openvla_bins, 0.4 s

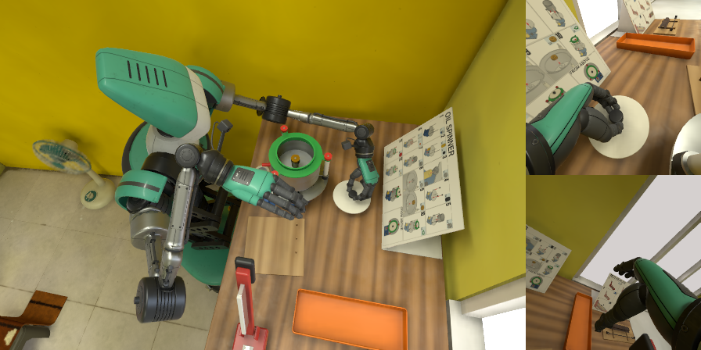R 39 60 739, 53 58 62, 76 1 -65, 96, tips 15 -12 123, 21 106 124, 4 106 125, -13 107 122, -28 104 102. L 321 63 1176, -34 69 64, -56 -69 45, 22, tips 16 -29 124, 24 -65 125, 6 -67 125, -10 -41 57, -22 -41 51. Base. Camera 1129, -8 -50 -86

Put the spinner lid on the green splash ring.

128 128 128 128 128 128 255 128 128 128 128 128 128 128 128 128 128 128 128 128 128 128 128 106 88 131 132 137 19 128 128 128 128 128 128 128 128 128 128 127 127 127 127 127 128 128 128
